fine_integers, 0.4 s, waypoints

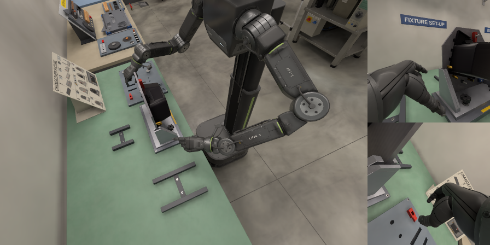R 584 -184 1021, 19 -14 -97, 95 29 14, 23, tips 13 15 104, 13 64 105, 5 37 62, -8 34 55, -18 33 49. L 445 312 1033, 30 -73 -62, -89 2 -45, 61, tips 13 11 103, 13 -89 104, 6 -37 63, -8 -34 55, -18 -33 50. Base. Camera 522 691 1701, -13 -56 -82, -92 38 -11
58369,-18362,102095,17375,23286,8,2284,1260,1476,10422,1276,6354,10515,509,3685,6203,-844,3415,5541,-1817,3325,4945,44456,31187,103294,16390,-20486,12275,6126,1285,1082,10315,1325,-8901,10384,551,-3705,6264,-850,-3397,5550,-1816,-3299,5018,0,0,0

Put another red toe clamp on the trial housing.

62769,-19820,96550,21817,23591,-96,2265,1273,1500,10420,1288,6407,10512,505,3686,6212,-845,3415,5552,-1792,3329,4949,44454,31186,103292,16380,-20485,12280,6130,1314,1013,10327,1373,-8936,10427,553,-3704,6253,-880,-3383,5544,-1797,-3308,5013,-4,10,2
